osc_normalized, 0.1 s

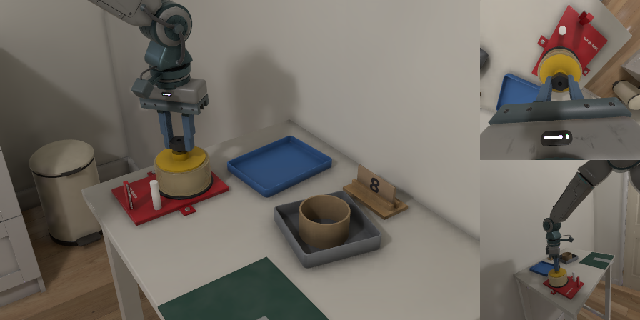R 561 88 960, 0 0 -100, -57 82 0, 30. Base. Camera 160 -698 1457, 48 70 -53, 81 -58 -4

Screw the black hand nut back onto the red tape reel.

[0.000, 0.000, 0.000, 0.004, -0.002, 0.003, 0.63, 0.000, 0.000, 0.000]
